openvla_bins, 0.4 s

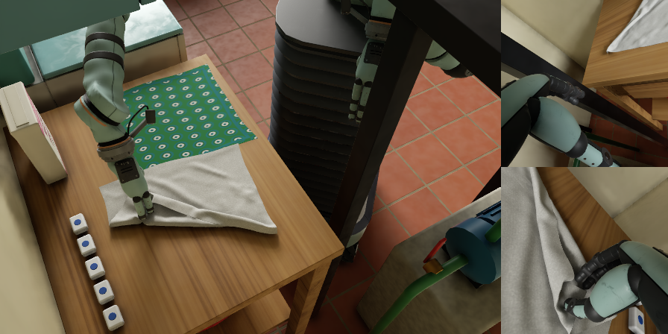R -206 69 879, 0 56 83, 39 77 -52, 23, tips 12 21 104, 18 57 105, 3 57 105. L 205 -131 862, 0 56 83, 28 -79 54, 81, tips 13 10 103, 18 -89 104, 3 -89 105. Camera 783, 0 -56 -83

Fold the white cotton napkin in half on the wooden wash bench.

127 128 129 128 128 128 53 128 132 128 128 123 128 128 123 128 128 128 128 128 128 128 255 128 128 128 128 128 128 128 128 128
